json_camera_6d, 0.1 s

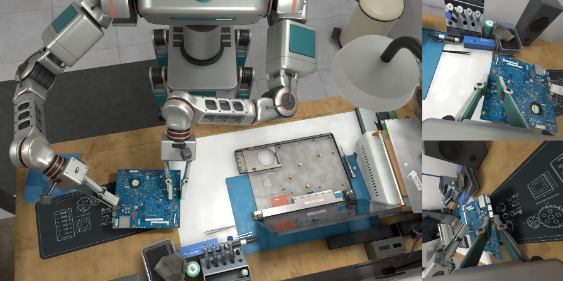R -297 178 1077, 65 56 51, -73 29 62, 8. L -103 156 1090, -6 92 38, -99 -2 -13, 23. Camera 1135, 3 -41 -91
{"right": {"position": [-0.297, 0.178, 1.077], "rotation": [-0.202, 0.775, -0.599, -0.730, 0.289, 0.620], "gripper": 0.008}, "left": {"position": [-0.103, 0.156, 1.090], "rotation": [0.112, 0.383, -0.917, -0.992, -0.015, -0.127], "gripper": 0.023}}

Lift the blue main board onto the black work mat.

{"right": {"position": [-0.347, 0.192, 1.083], "rotation": [-0.208, 0.770, -0.603, -0.739, 0.280, 0.613], "gripper": 0.007}, "left": {"position": [-0.157, 0.170, 1.094], "rotation": [0.107, 0.379, -0.919, -0.991, -0.034, -0.129], "gripper": 0.017}}
